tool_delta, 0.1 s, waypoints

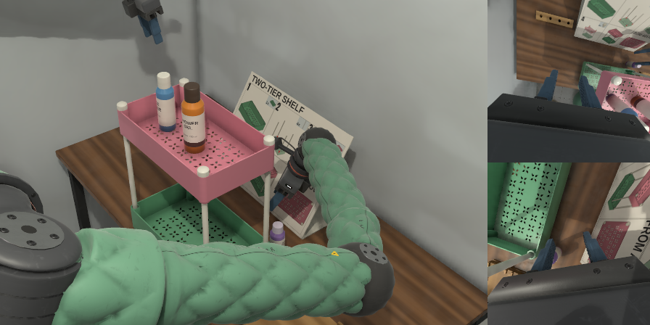R 82 1032 1230, -43 89 16, 36 0 93, 53. L -228 706 1482, 18 98 13, 59 0 -81, 40. Base. Camera 1879, 0 60 80, 100 0 0

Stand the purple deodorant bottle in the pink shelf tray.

R490472495518500464495 L500500500500499501500 B500500500
